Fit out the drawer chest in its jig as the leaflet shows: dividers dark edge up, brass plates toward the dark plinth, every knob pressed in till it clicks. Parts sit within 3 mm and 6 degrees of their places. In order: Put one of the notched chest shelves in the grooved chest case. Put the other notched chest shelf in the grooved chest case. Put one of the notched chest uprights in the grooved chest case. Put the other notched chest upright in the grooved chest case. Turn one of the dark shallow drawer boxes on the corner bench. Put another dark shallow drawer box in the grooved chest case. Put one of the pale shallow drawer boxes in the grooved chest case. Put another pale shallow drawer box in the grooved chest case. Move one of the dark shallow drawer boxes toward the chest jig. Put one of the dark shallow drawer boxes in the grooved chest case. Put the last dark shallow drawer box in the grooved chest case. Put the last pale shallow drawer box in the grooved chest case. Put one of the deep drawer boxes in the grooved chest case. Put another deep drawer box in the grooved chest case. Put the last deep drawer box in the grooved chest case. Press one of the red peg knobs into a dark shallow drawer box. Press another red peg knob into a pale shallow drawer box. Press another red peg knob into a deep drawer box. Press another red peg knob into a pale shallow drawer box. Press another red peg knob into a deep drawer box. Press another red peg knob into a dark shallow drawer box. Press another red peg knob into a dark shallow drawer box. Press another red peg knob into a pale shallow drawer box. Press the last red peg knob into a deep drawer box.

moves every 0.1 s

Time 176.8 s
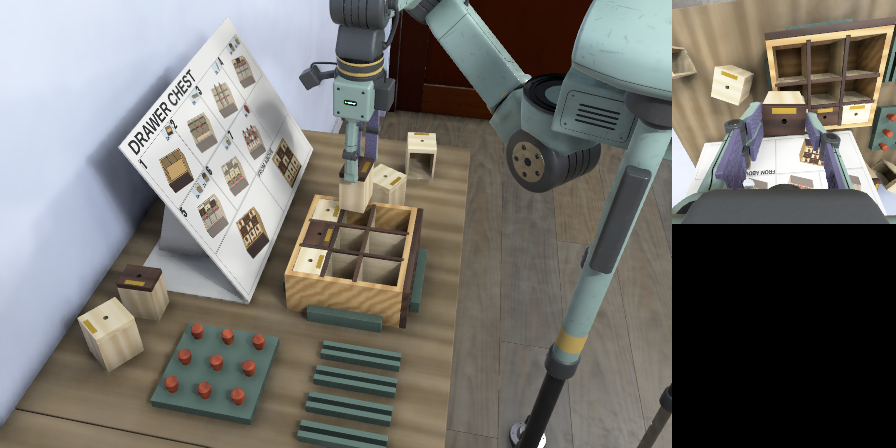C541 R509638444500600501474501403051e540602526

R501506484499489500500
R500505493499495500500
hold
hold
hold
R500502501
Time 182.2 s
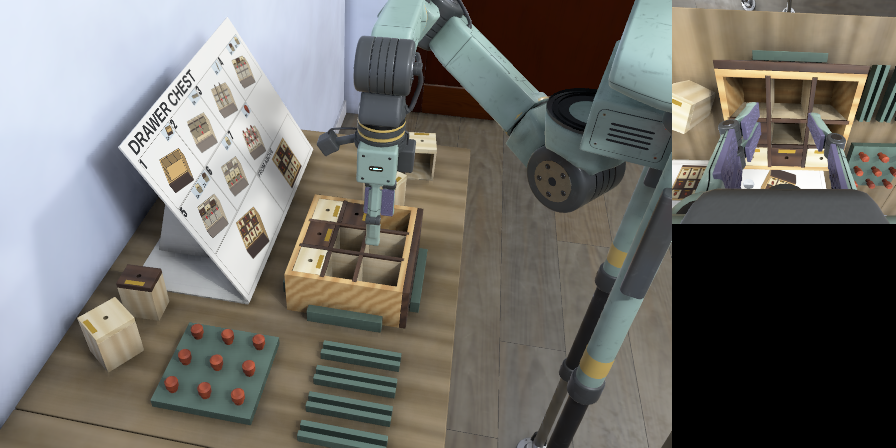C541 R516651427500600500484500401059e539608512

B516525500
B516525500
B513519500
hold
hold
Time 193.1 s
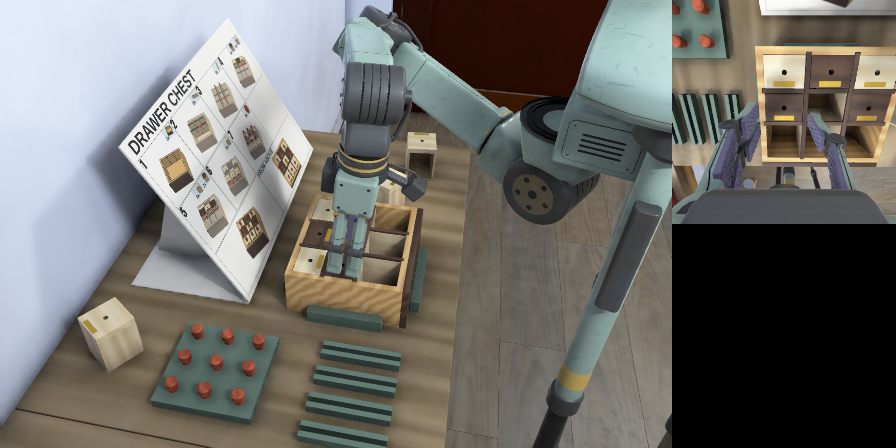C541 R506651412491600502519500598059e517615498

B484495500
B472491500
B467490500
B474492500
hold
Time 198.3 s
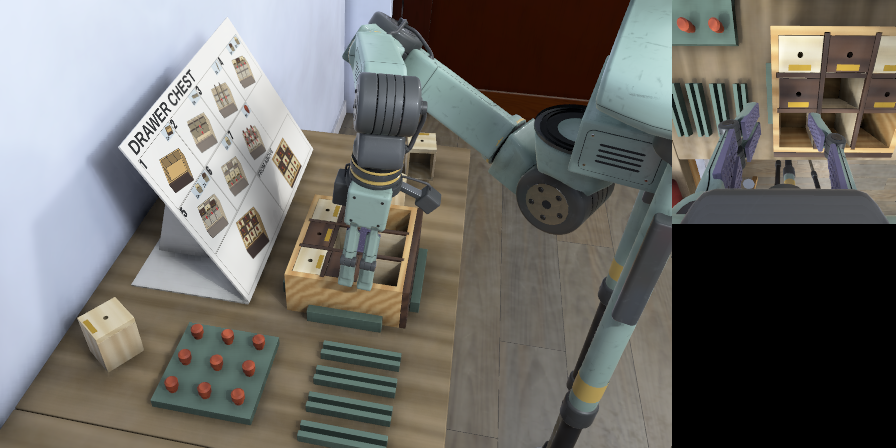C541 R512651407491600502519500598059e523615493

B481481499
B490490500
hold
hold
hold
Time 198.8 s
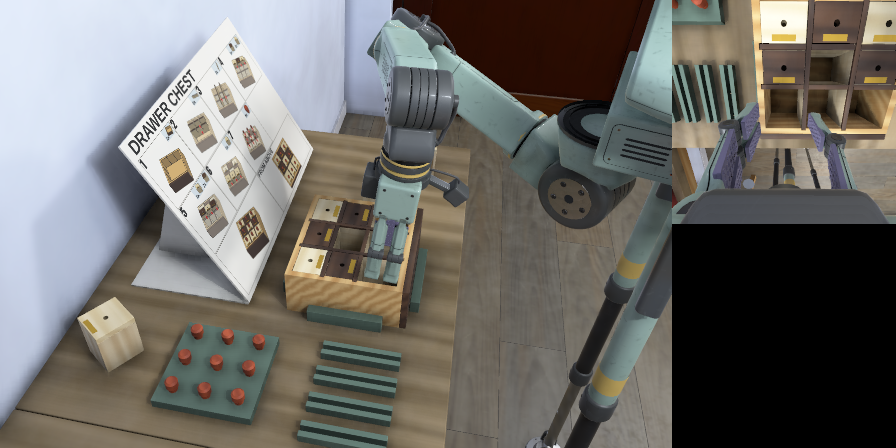C541 R519651409491600502519500598059e530615495

hold
hold
hold
B503499500
B514495500
B527491499
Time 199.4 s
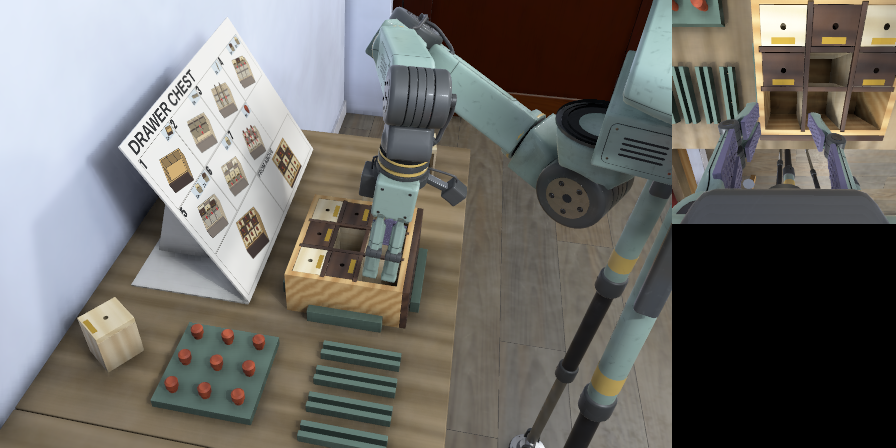C541 R518651410490600502519500598059e528615496

B533489499
B527491499
hold
hold
hold
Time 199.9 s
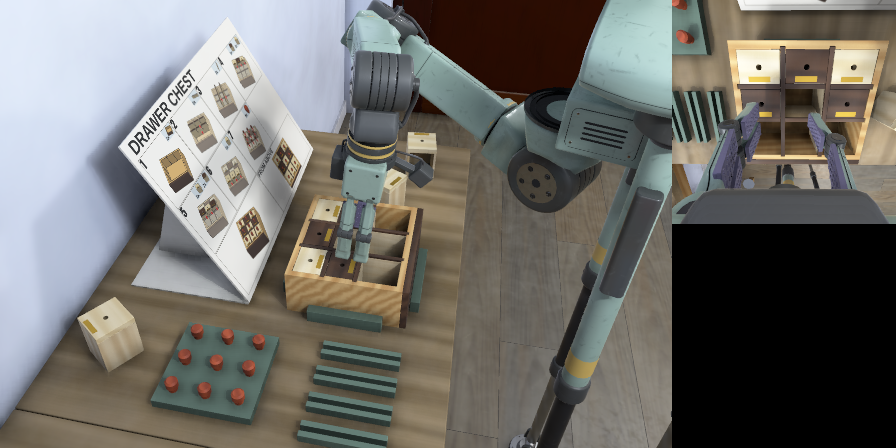C541 R509651419491600502520500598059e520615505

hold
hold
hold
hold
B495501500
B483505501
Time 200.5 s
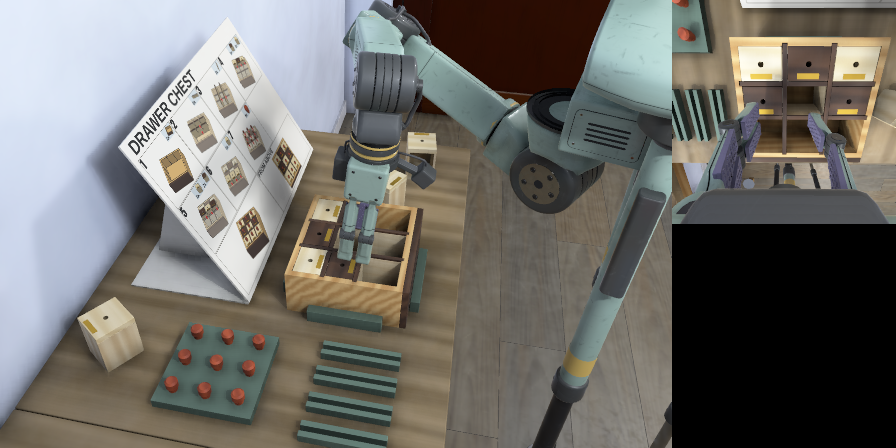C541 R510651418491600502520500598059e521615504

B471509502
B467510502
B475507501
hold
hold
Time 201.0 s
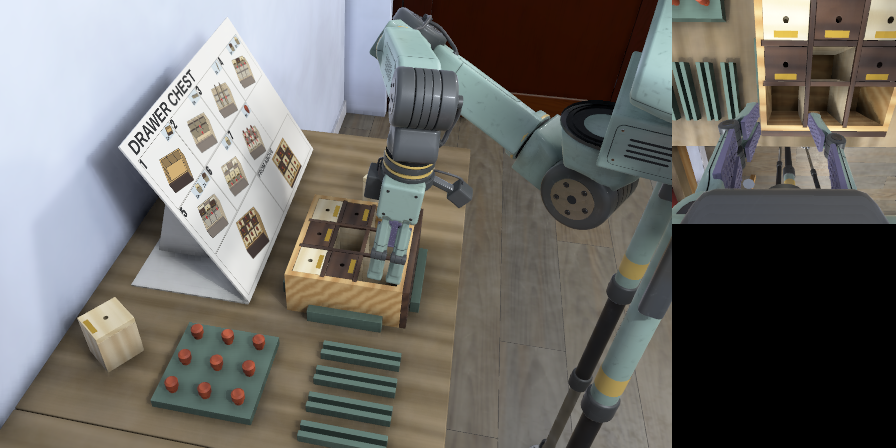C541 R520651409490600502519500598059e530615495

hold
hold
hold
hold
hold
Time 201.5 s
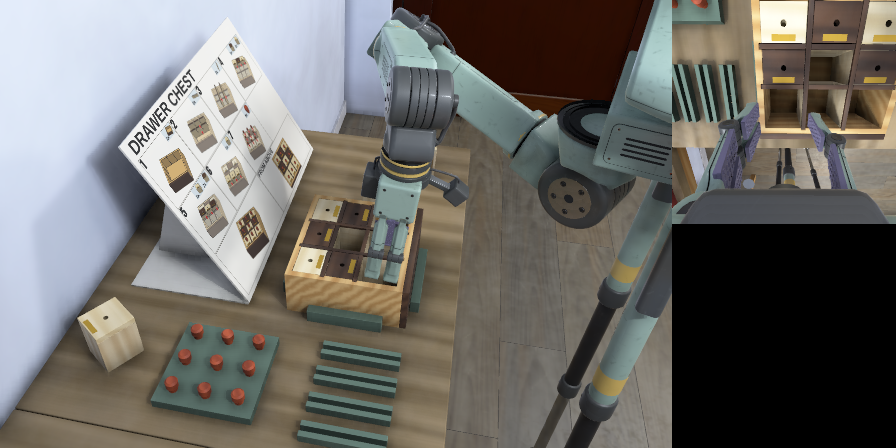C541 R519651409491600502519500598059e530615495

B504505500
B511513499
B518521499
B520524499
B516520499
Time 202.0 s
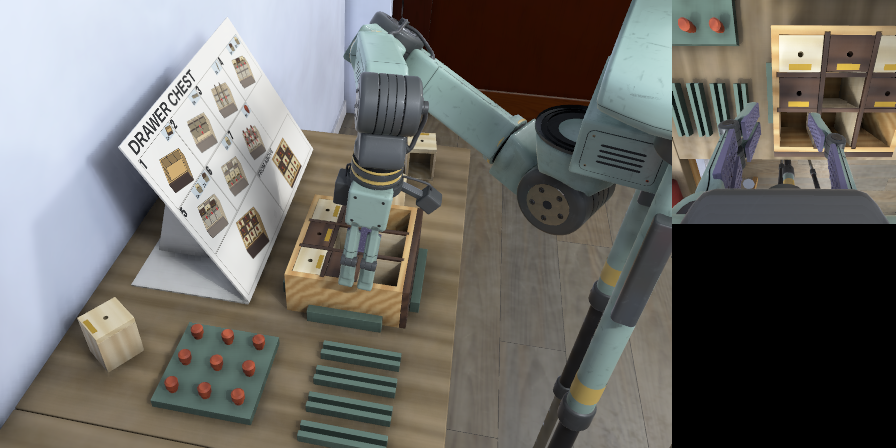C541 R509652405491600502519500598059e521615492

hold
hold
hold
hold
hold
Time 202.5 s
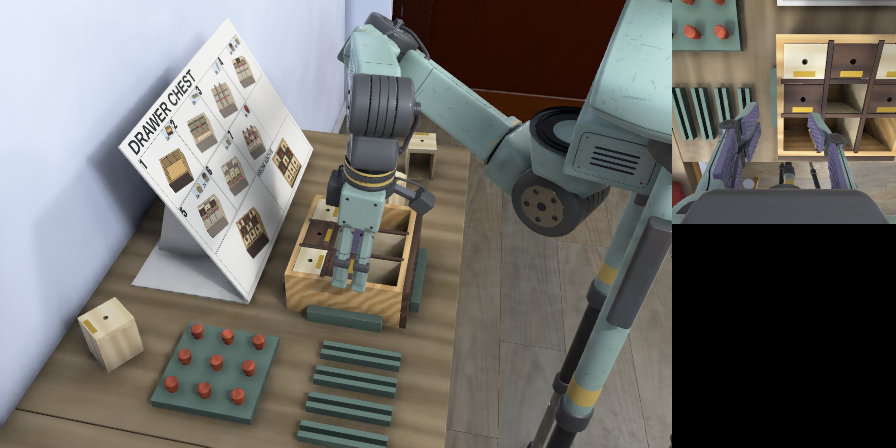C541 R508651405491600502520500598059e519615491

hold
hold
B501497500
B503490500
B507480500
B509473500
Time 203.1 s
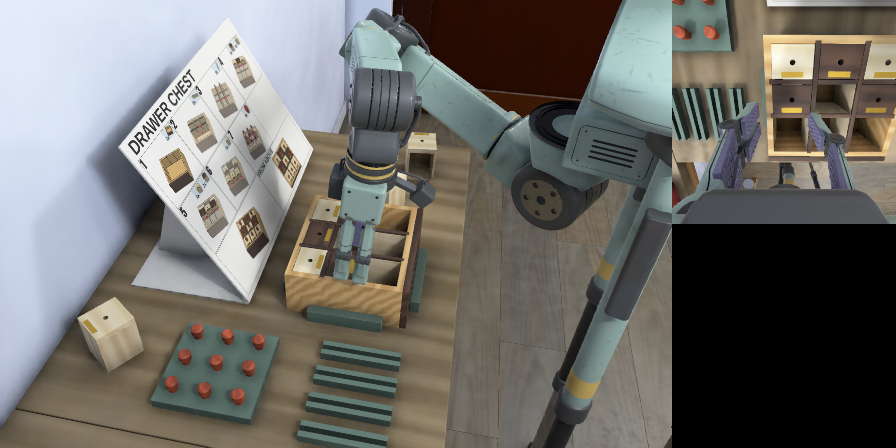C541 R509651410491600502520500598059e519615495

B510472500
B508476500
B505485500
hold
hold
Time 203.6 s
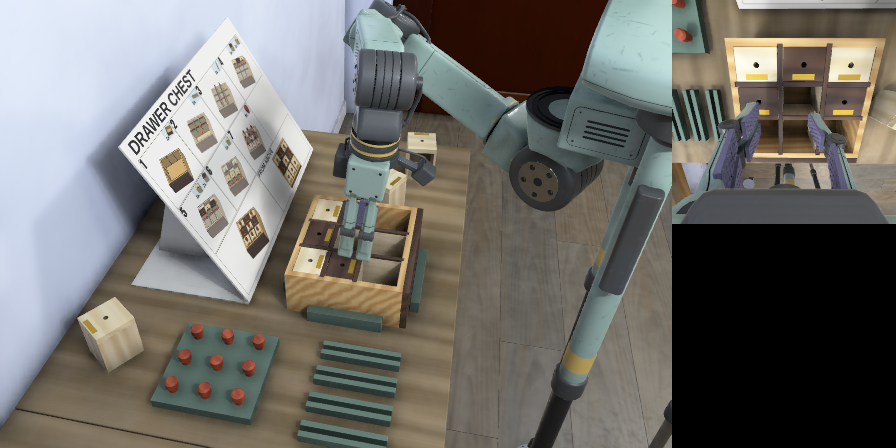C541 R510651420491600502520500598059e521615506

hold
hold
hold
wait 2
B492503501
B479507501
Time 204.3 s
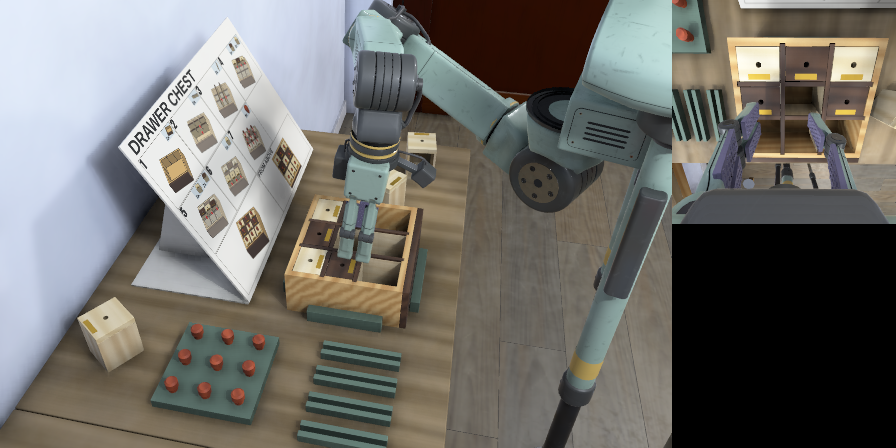C541 R510652419491600502520500598059e521615504

B468511502
B467511502
B479507502
hold
hold
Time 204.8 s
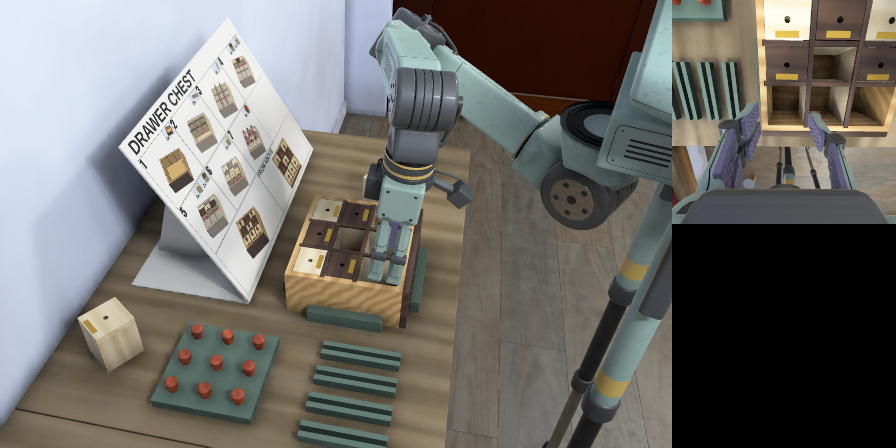C541 R520651408490600502519500598059e530615494

hold
hold
hold
hold
B501499500
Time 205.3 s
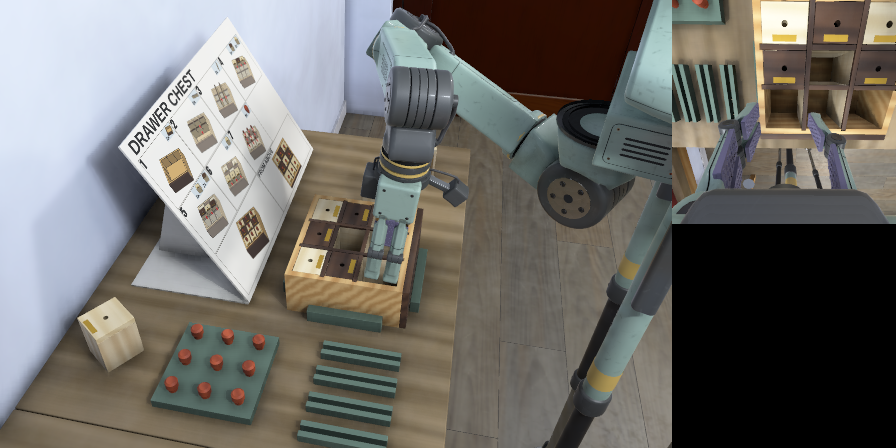C541 R519651409491600502519500598059e529615495

B510496500
B523492499
B532488498
B530488498
B517493499
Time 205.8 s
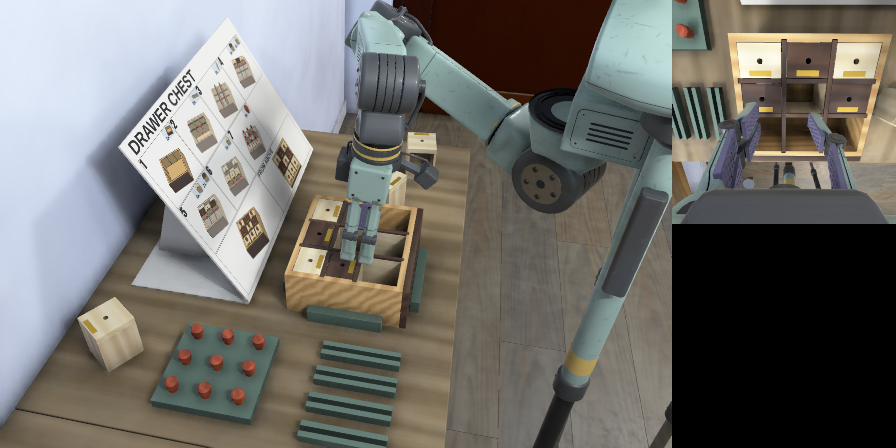C541 R510652419491600502519500598059e522615504

hold
hold
hold
hold
hold
hold
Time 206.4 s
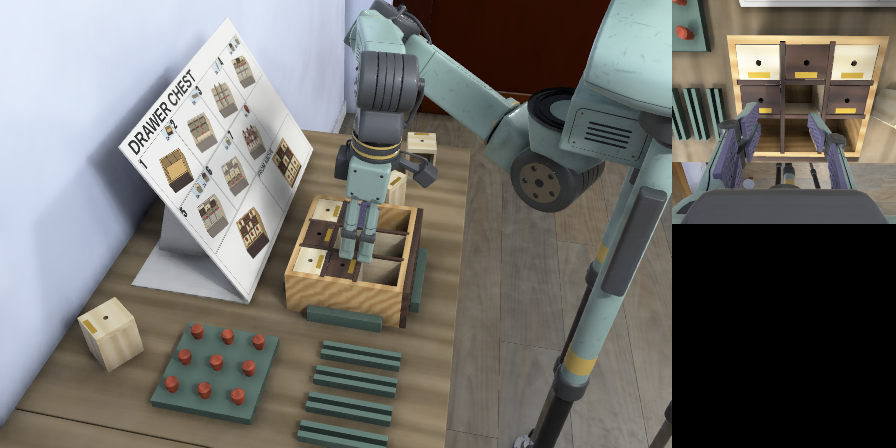C541 R510651419491600502519500598059e521615505

B497500500
B487498499
B473496498
B465494497
B469495497
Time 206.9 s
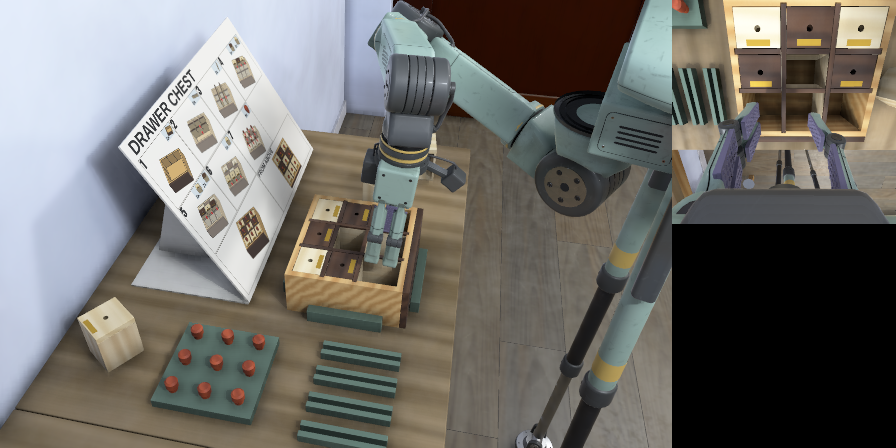C541 R521651416491600502520500598059e530615503

B484497499
hold
hold
hold
hold
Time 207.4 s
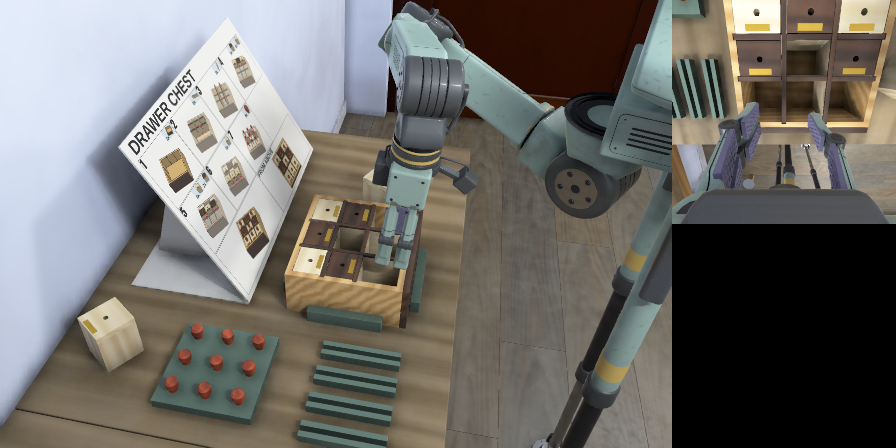C541 R523651416491600502520500598059e534615502

hold
hold
B504501500
B514503501
B527506501
B533507501
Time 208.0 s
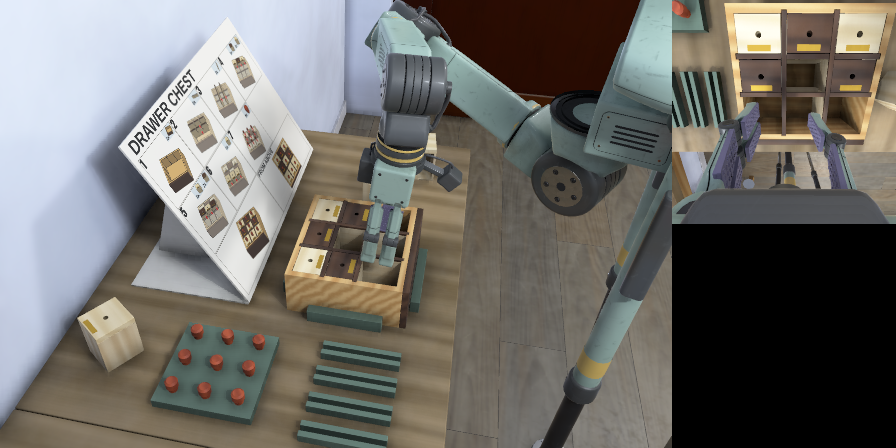C541 R516651417490600502520500598059e529615503

B527505501
hold
hold
hold
hold
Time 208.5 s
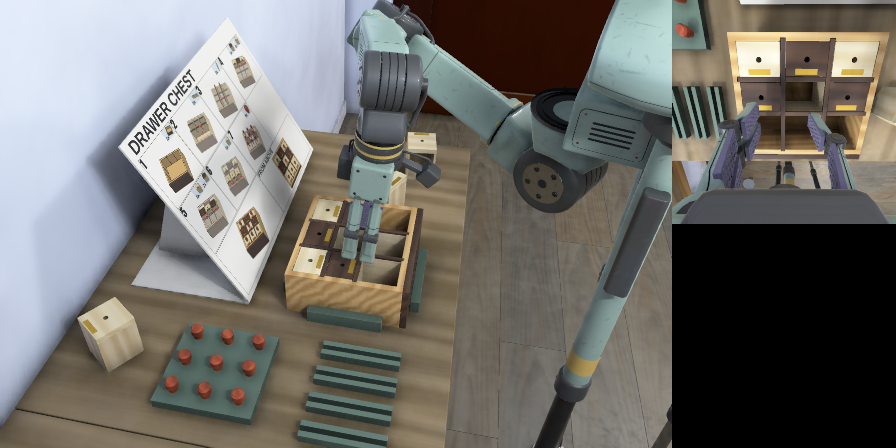C541 R511651419491600502520500598059e522615505

hold
hold
R498499508499509500505
R496498518498519500500
R493496530496531500500
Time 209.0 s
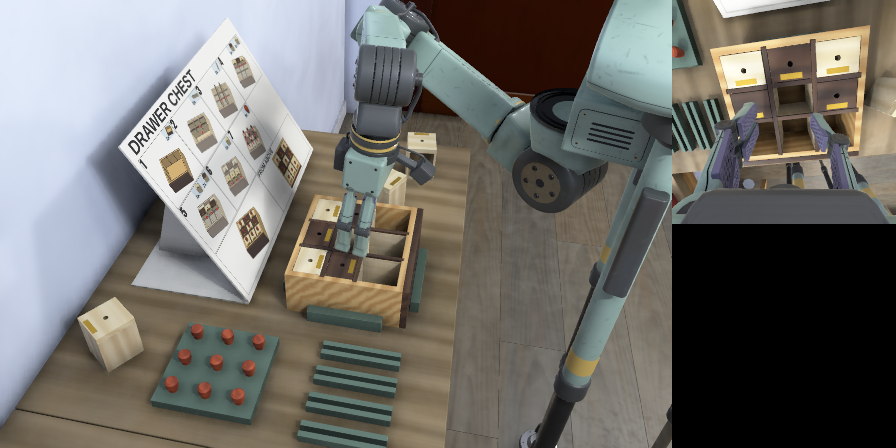C541 R510651423491600502537502593064e525614508

R491495538495541500496
R489494545495548499500
R489494548495551499500
R489494549495551499500
R489494548495551499500
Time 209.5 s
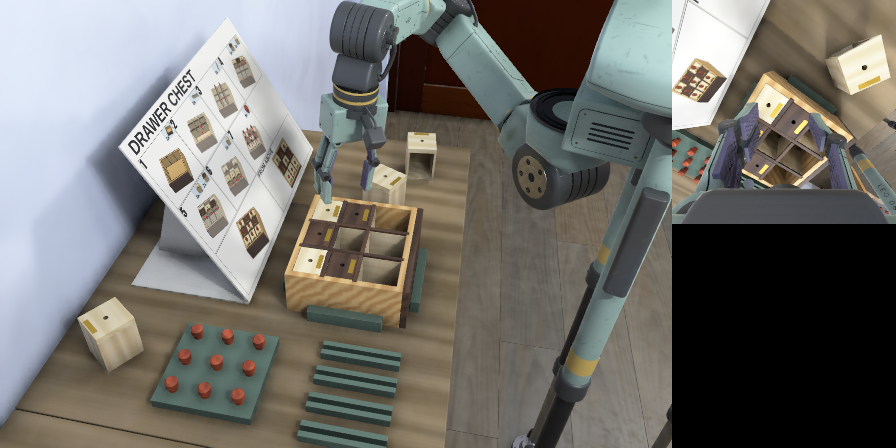C541 R504648447493600499595507531060e546612524

R489494548495552499500
R489494548495552498500
R489493548496551498500
R489493549496552498500
R489494549496552498500
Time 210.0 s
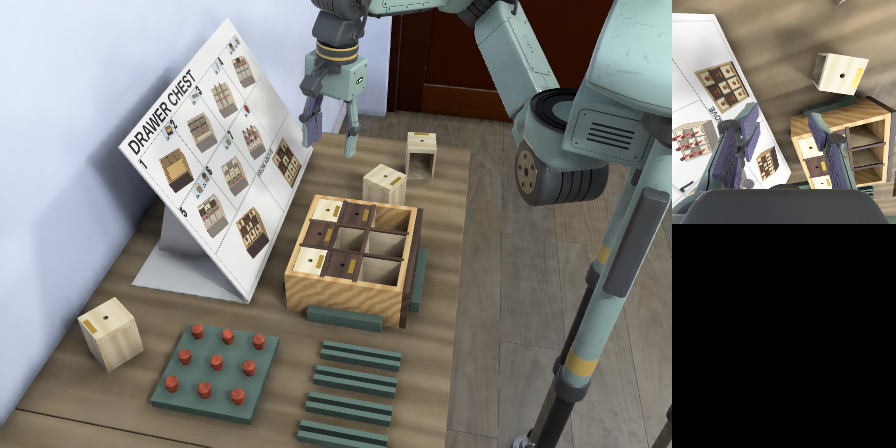C541 R498644472494600496581503441060e567607531

R489494548496552498500e522498504
R489494547497551497500e515500503
R488494548497551497500
R489494549497552497500e510498501
R489494548497551497500e505500501
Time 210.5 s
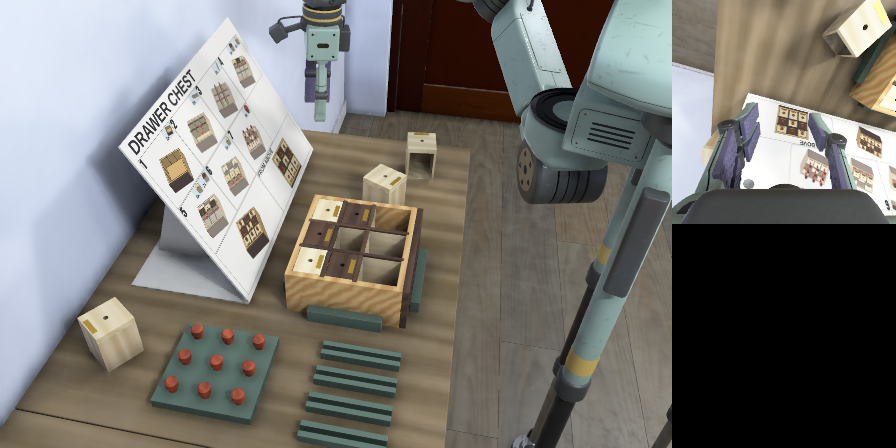C541 R492641497495600494500494400060e576605532

R489495548497552496500e504495498
R489494547497551496500e500495497
R489494547498551496500e495499499
R488496548498551496500e493498498
R485502547498552495500
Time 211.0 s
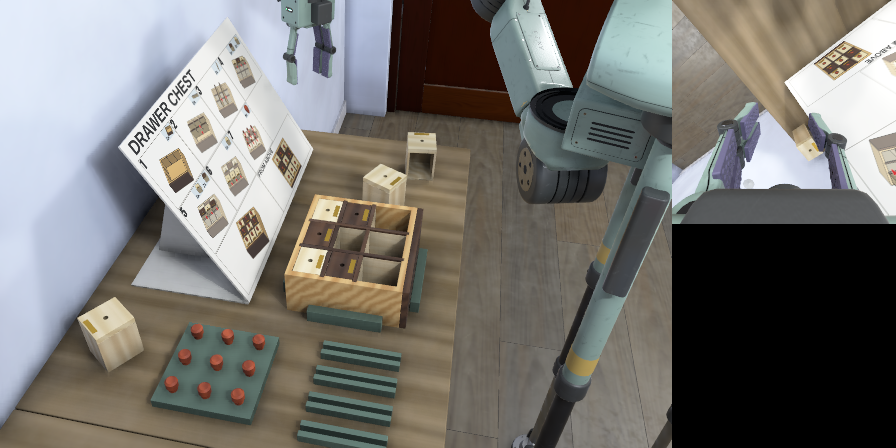C541 R486639522497600492420493440060e575604531

R480509543498551495500
R464517528499544496500
R448522513499536497500
R442525502500530497500
R448525500500525498500
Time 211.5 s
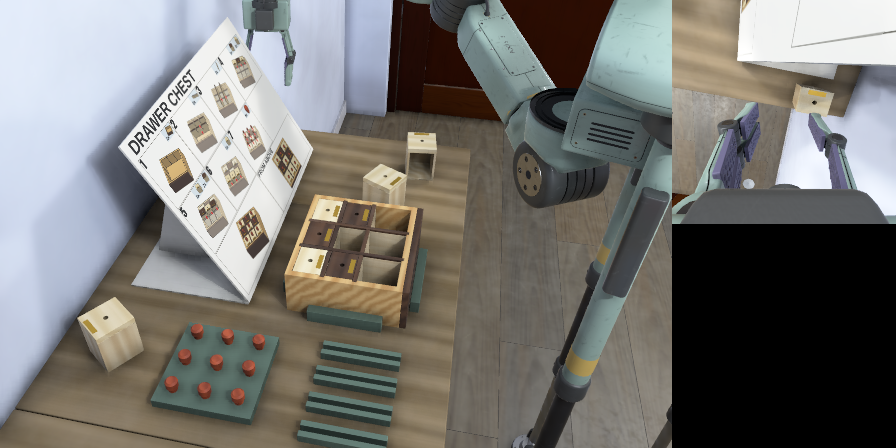C541 R465648533499599490400500506060e556606526

R462519499501517499500
R475513499501511500500
R487506498
hold
hold
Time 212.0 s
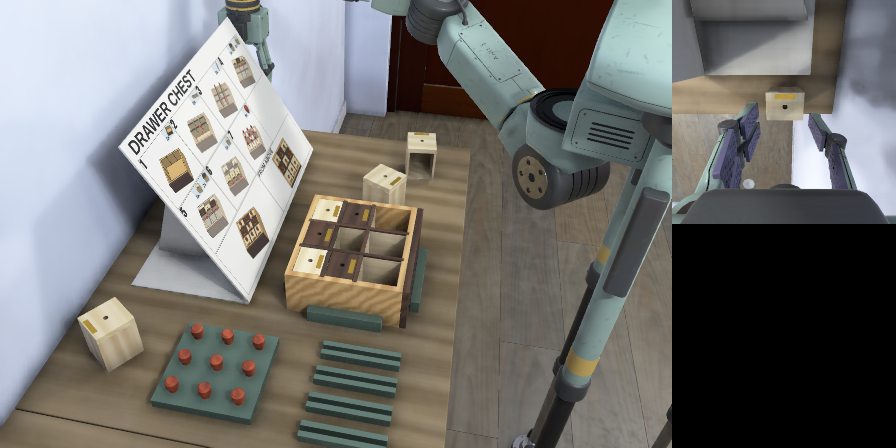C541 R456653533498600491402500520060e544610522

R500500500500500500500
hold
hold
R499508499
R499515498
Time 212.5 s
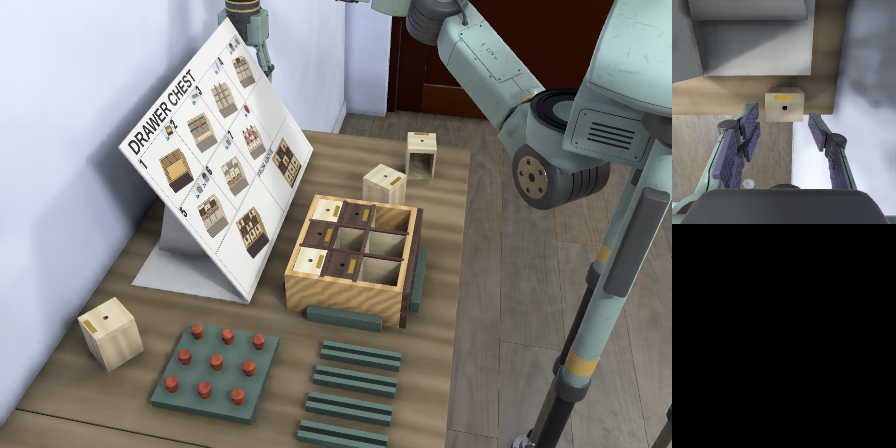C541 R456655532498600491402500520060e544610522

R499517499
R499512499
R499506499
R499502499
hold
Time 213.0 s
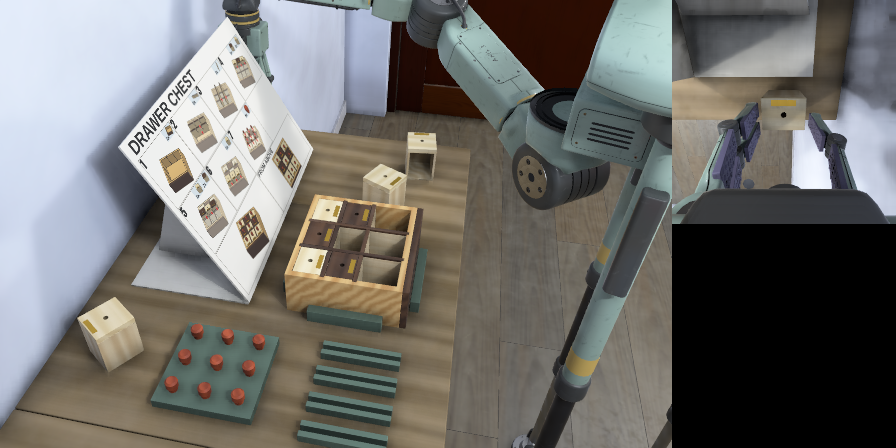C541 R455659532498600491402500520060e545612523

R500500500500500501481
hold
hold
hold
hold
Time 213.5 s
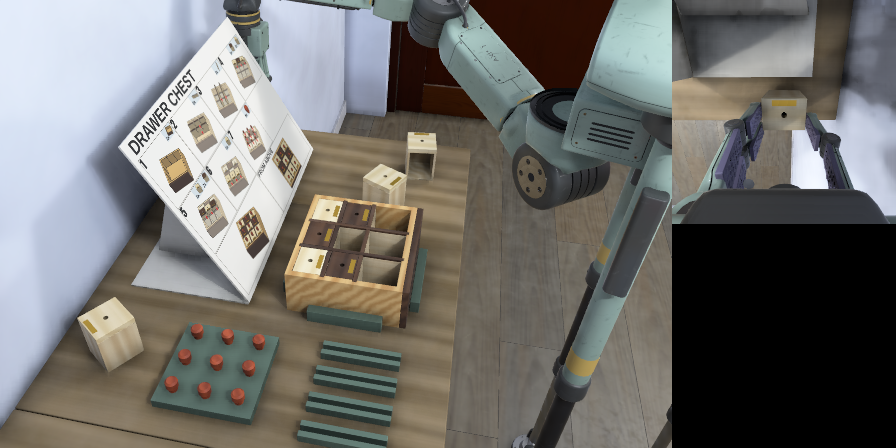C541 R455659532497600491402499520051e545612524

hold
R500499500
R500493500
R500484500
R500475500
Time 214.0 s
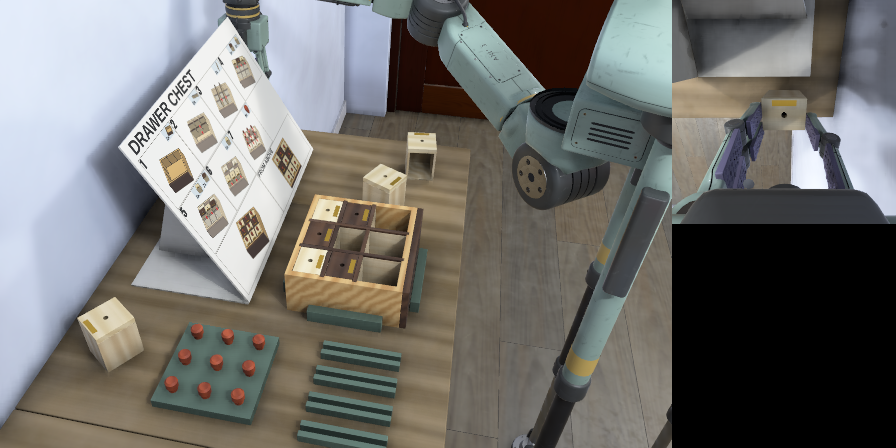C541 R455655532497599490402499520051e545611523

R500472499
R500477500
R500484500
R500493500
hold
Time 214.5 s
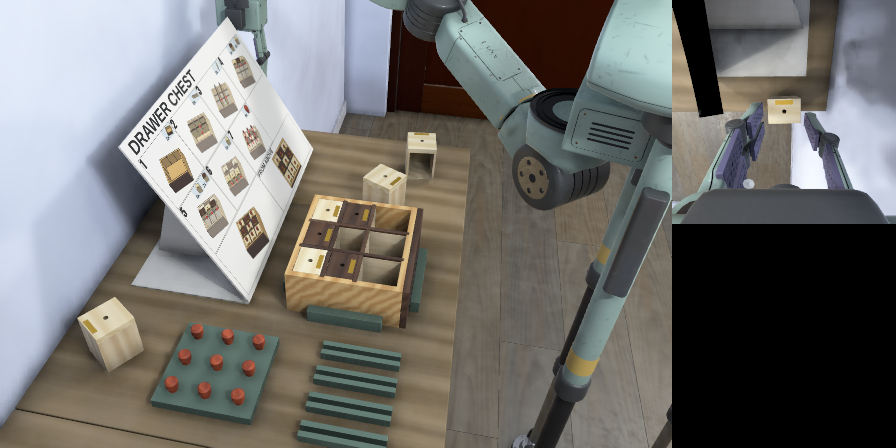C541 R455646532497600491402499520047e543607520

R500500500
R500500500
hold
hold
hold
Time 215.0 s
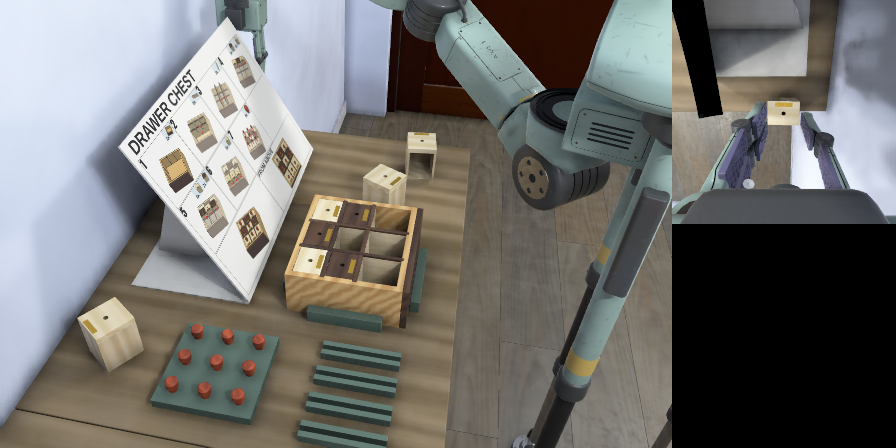C541 R455646532497600491402499520041e543607520

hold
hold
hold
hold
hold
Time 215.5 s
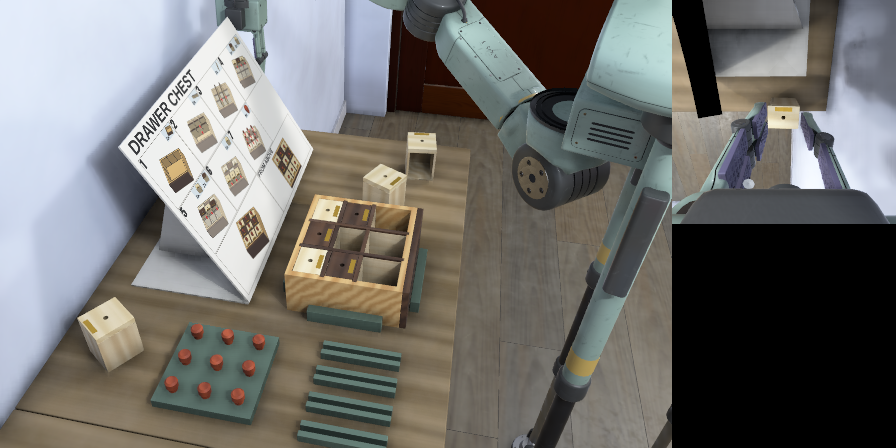C541 R455646532497600491402499520041e543607520

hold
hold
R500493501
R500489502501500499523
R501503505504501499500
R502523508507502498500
